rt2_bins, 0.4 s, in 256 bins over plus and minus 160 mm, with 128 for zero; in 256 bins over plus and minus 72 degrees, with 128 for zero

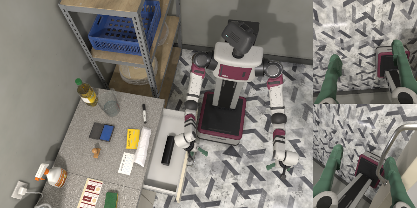R 581 -124 110, 0 50 -87, 0 -87 -50, 83. L 560 345 73, 3 -4 -100, 19 -98 4, 100. Camera 1061 -80 1742, -41 -21 -89, -24 96 -11

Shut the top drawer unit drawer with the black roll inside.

0 128 69 117 103 128 128 42 128 128 128 128 128 128 0
